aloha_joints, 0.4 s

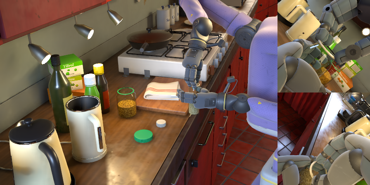R joints -5 121 16 135 81 -47 61, 423 -305 184, 0 1 -100, 100 9 0, 21, tips 16 20 105, 26 57 107, 7 57 107. L joints 56 -17 -76 70 -13 -13 147, 409 -341 133, -27 -96 1, -96 27 0, 60, tips 17 -2 106, 26 -77 107, 7 -77 107. Torso joints 340. Camera 1391 261 666, -69 -59 -42, -63 77 -5
[0.970, -0.301, -1.335, 1.223, -0.223, -0.227, 2.562, 0.73, 0.017, -0.002, 0.106, 0.026, -0.077, 0.107, 0.007, -0.077, 0.107, -0.080, 2.118, 0.272, 2.350, 1.420, -0.815, 1.059, 0.26, 0.016, 0.020, 0.105, 0.026, 0.057, 0.107, 0.007, 0.057, 0.107, 0.340]

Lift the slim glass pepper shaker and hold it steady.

[0.975, -0.313, -1.330, 1.194, -0.222, -0.210, 2.560, 0.58, 0.017, -0.008, 0.106, 0.026, -0.070, 0.107, 0.007, -0.070, 0.107, -0.078, 2.118, 0.272, 2.350, 1.422, -0.815, 1.058, 0.08, 0.023, 0.059, 0.087, 0.026, 0.030, 0.092, 0.007, 0.041, 0.100, 0.340]
